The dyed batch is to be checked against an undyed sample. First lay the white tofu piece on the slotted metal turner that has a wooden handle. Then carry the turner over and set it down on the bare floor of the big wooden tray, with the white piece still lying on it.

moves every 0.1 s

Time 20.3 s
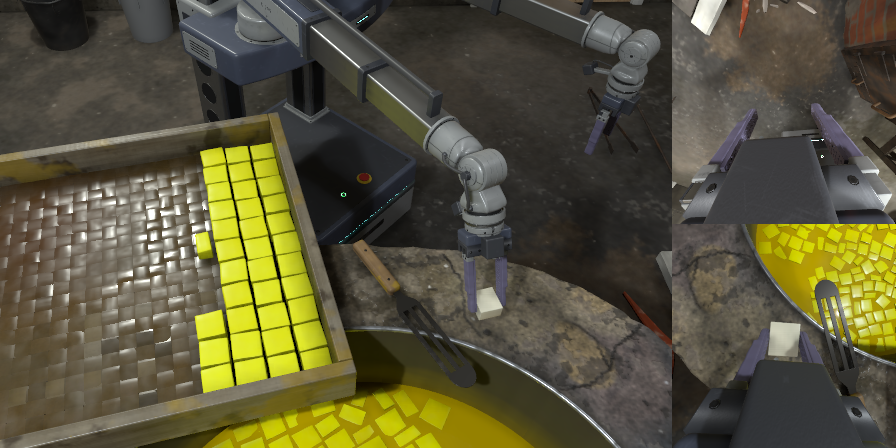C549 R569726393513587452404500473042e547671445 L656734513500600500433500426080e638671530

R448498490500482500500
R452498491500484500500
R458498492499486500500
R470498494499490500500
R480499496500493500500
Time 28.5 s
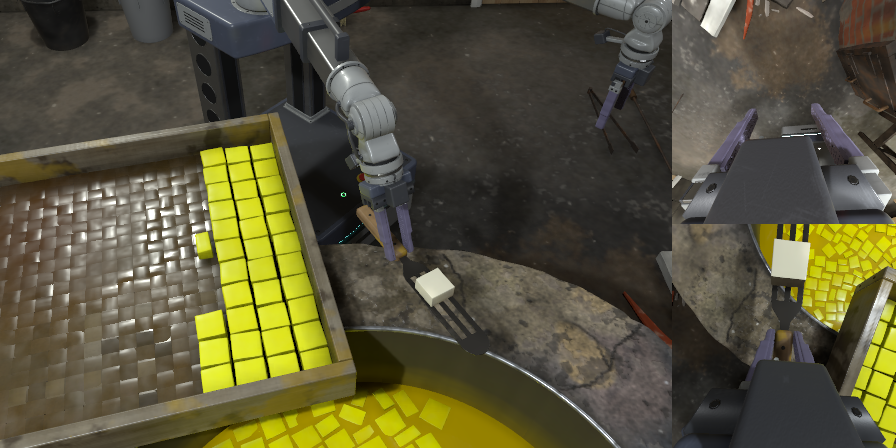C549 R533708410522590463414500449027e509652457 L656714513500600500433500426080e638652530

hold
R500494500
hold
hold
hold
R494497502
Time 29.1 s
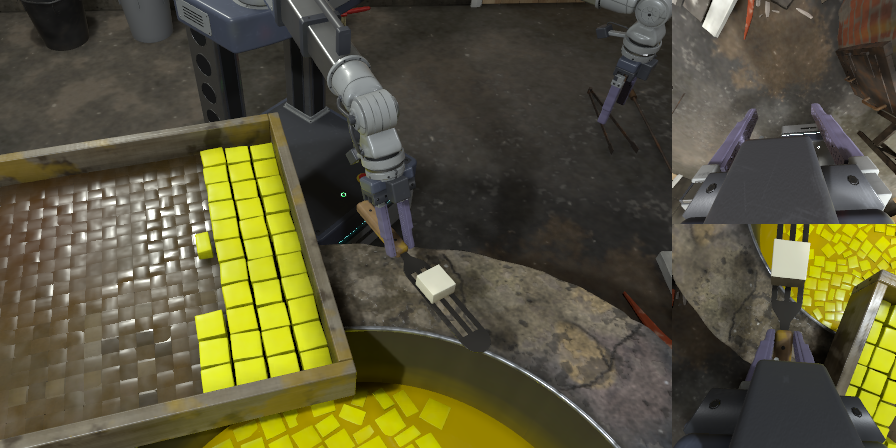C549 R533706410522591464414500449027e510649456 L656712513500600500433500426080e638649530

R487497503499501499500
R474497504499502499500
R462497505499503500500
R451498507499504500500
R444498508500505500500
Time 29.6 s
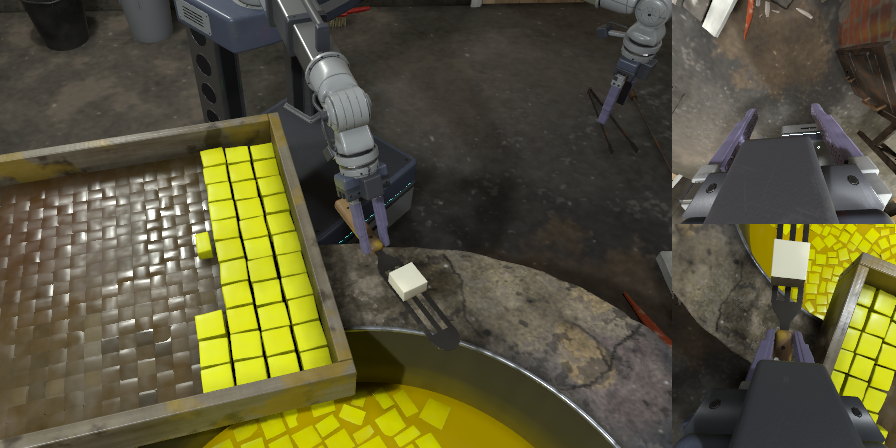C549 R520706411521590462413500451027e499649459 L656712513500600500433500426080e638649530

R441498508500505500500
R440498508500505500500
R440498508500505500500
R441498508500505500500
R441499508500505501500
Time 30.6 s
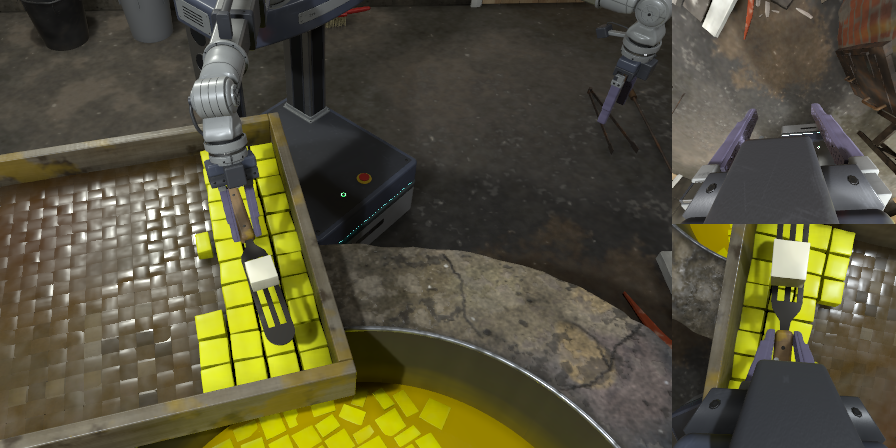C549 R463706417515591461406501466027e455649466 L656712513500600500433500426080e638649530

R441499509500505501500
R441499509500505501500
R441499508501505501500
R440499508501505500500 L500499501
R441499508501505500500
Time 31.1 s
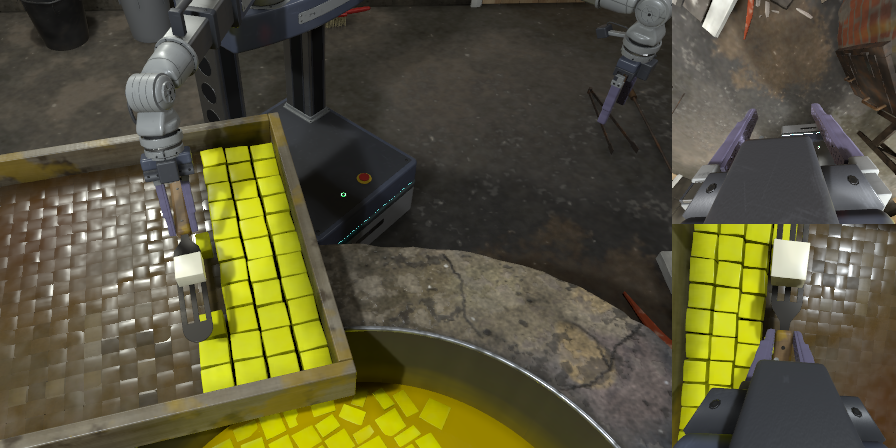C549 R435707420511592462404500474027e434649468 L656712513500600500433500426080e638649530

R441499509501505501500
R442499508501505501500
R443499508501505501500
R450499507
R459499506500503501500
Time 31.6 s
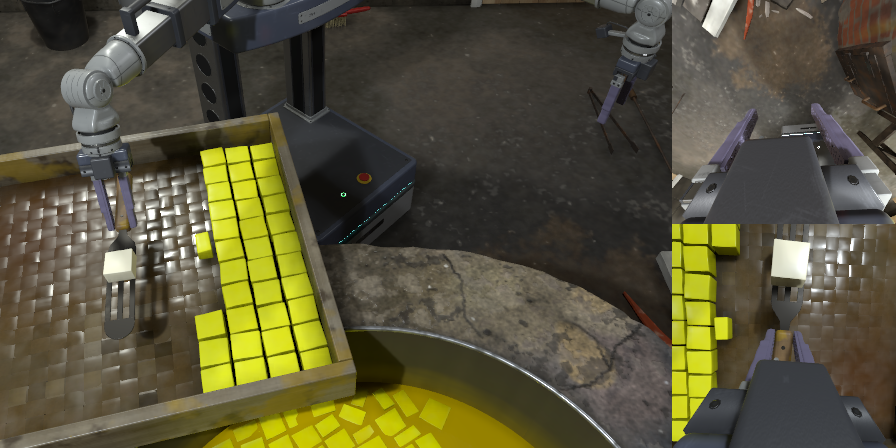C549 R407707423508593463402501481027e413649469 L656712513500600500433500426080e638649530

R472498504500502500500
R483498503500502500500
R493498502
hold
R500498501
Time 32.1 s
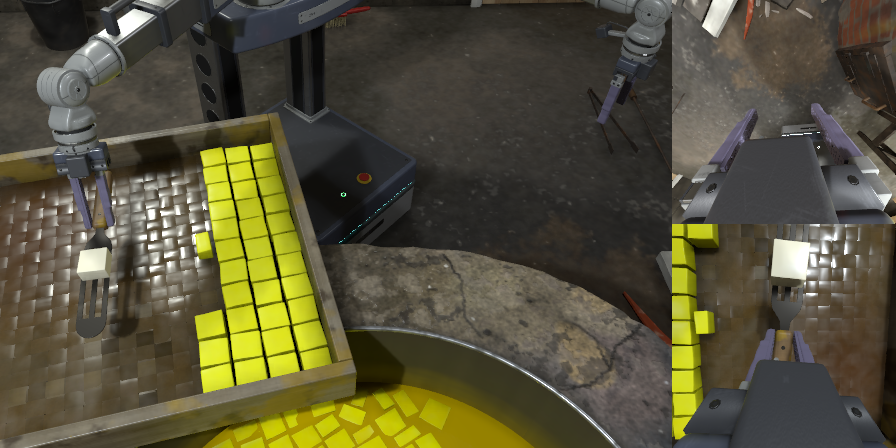C549 R399707424507593464401500483027e407649469 L656712513500600500433500426080e637649530

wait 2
R500500501 L500501501
R500506501e501508501 L500507501e500508500
R500514501e501516501 L501516501e500516500
R501523500e501522499 L501525500e500522500
R501529500e501525497 L501530500e500525500
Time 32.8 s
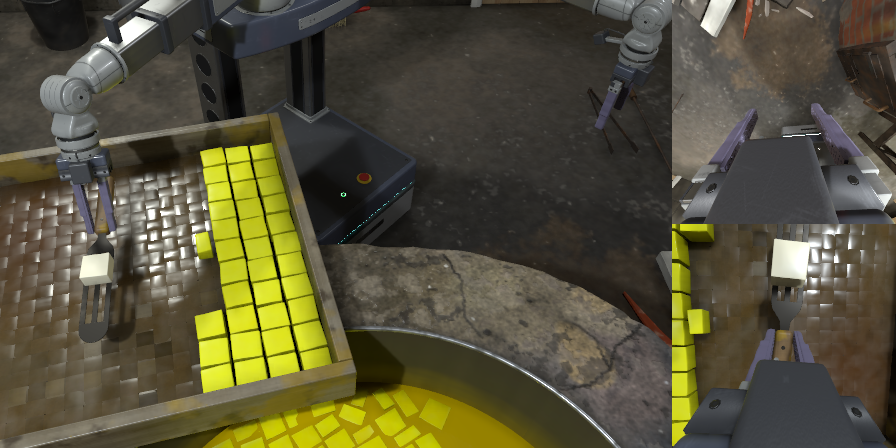C549 R399713424506593464401500483027e407654469 L656717513500600500433500426080e638654530

R501530500e501526497 L500531500e500526500
R500529501e501525498 L500531501e500525500
R500528501e500525500 L500531501e500525500
R500526501e500525502 L500529501e500525500
R501521500e500524504 L500524501e500524500
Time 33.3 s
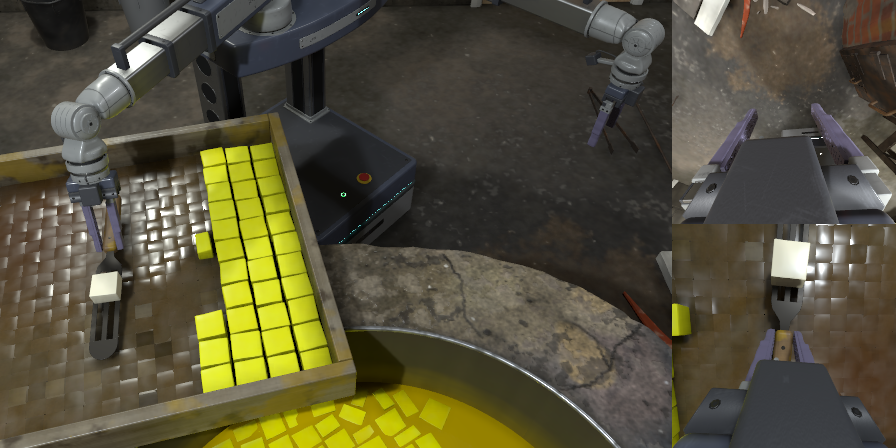C549 R399725424506593465401500483027e407667468 L656729513500600500433500426080e637667530

R501512500e501515503
L501505500
hold
hold
hold
R500499501501500500529
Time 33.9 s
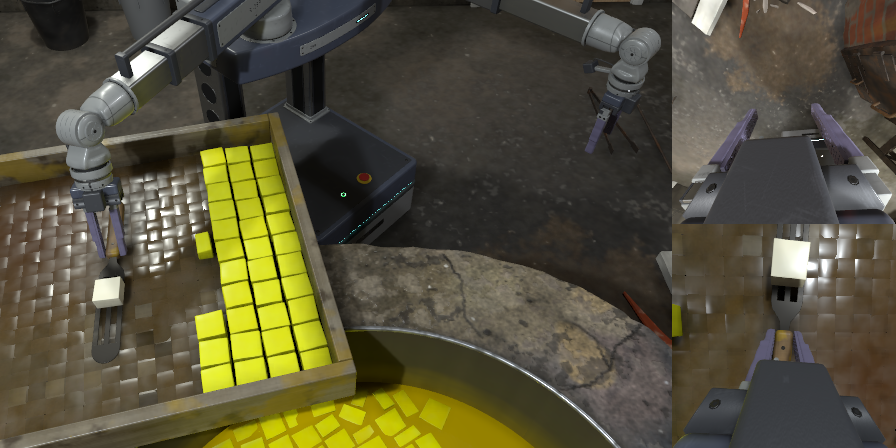C549 R399729424507593463401500483027e407670469 L656733513500600500433500426080e638670530

hold
hold
hold
hold
R500499500
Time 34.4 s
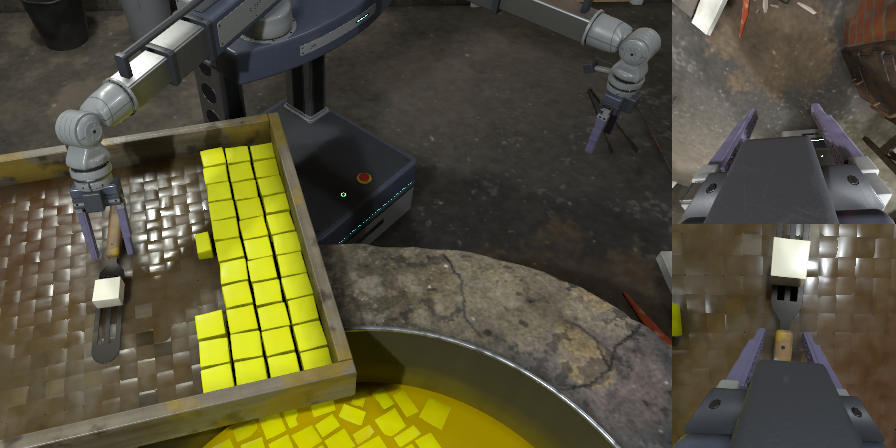C549 R399729424507593464401501483056e407670469 L656733513500600500433500426080e638670530

hold
hold
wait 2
R500497501 L500498501
R500492501e501494501 L500493501e500494500
R500484501e501486501 L500485501e500486500
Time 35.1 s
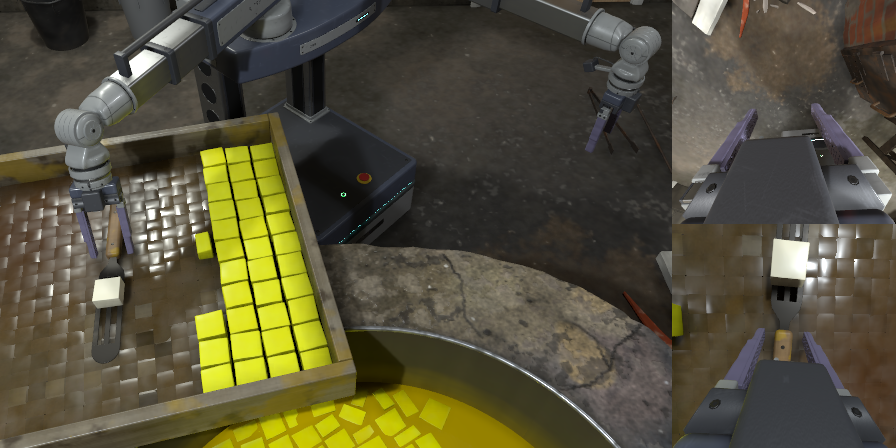C549 R399728424507593464401501483056e406670469 L656732513500600500433500426080e637670530

R501475500e501479502 L500476500e500479500
R501468500e501475504 L500469500e500475500
R500466501e501474505 L500466500e500474500
R500467501e500475504 L500467501e500475500
R500468500501500501500e501475502 L501467501e500475500
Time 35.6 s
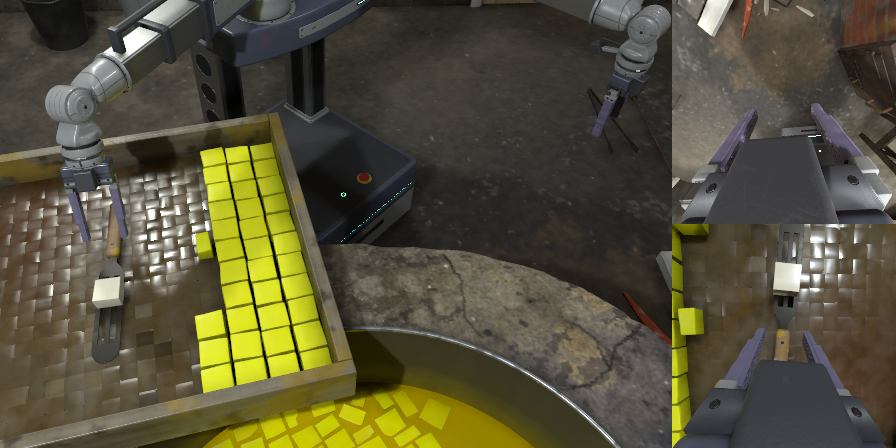C549 R399716424507592463401501483056e406658470 L656721513500600500433500426080e637658530

R501470500e501475500 L501469501e500475500
R500475500e501475497 L501474500e500475500
R500484501e500484497 L500483500e500484500
hold
hold
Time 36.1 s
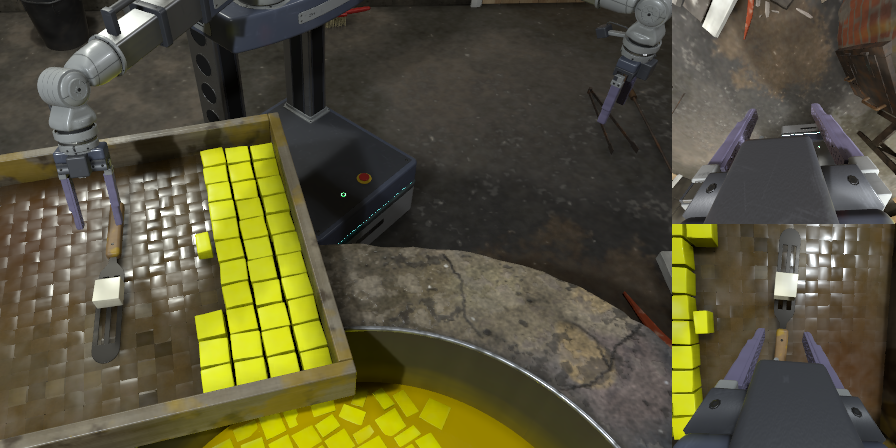C549 R399707424506593464401500483056e407649469 L656712513500600500433500426080e638649530

hold
hold
hold
hold
hold
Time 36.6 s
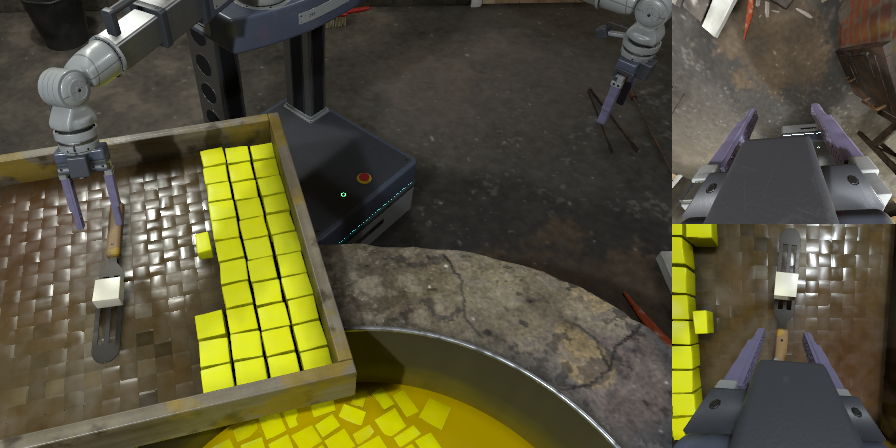C549 R399708424506593464401500483056e407649469 L656712513500600500433500426080e637649530

hold
hold
hold
hold
hold
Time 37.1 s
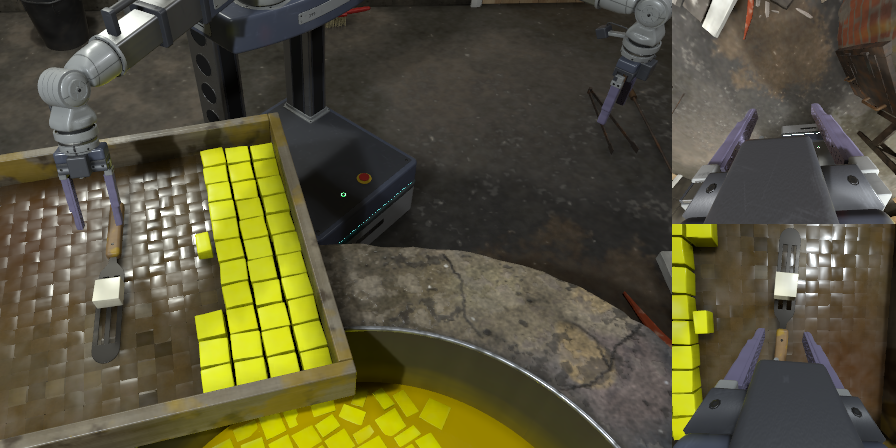C549 R399708424506593464401500483056e407649469 L656712513500600500433500426080e637649530

done
